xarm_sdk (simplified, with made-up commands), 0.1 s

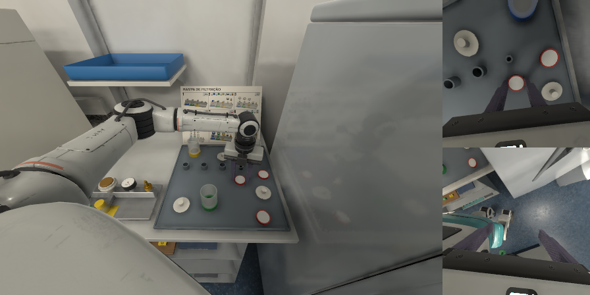R 161 -243 1179, 0 0 -100, 0 -100 0, 128. L 510 178 882, 0 0 -100, 29 -96 0, 46. Base. Head 31 40. Camera 142 44 1372, 65 40 -64, 52 -85 0
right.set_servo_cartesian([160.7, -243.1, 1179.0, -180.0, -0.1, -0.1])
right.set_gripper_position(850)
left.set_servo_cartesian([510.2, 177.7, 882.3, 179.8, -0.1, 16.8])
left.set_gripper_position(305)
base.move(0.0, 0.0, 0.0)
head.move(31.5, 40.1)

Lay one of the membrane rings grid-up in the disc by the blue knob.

left.set_servo_cartesian([510.0, 178.2, 889.3, 179.8, -0.1, 16.9])
left.set_gripper_position(238)
